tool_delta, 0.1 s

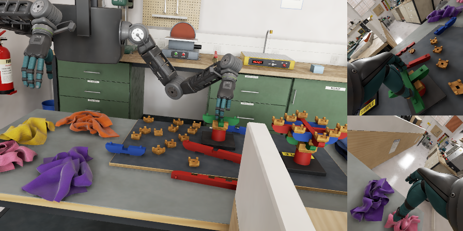R -391 245 928, 0 100 0, 2 0 -100, 96, tips 15 -12 123, 21 106 124, 4 106 125, -13 107 122. L 225 406 1193, 0 100 -1, 23 1 97, 66, tips 15 -7 125, 24 -87 126, 6 -88 125, -10 -40 66. Base. Camera 549, 2 34 94, 100 -7 0

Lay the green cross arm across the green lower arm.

R500500500 L510496482500499495496t500495500i500502500m500503500r500500499 B500500500
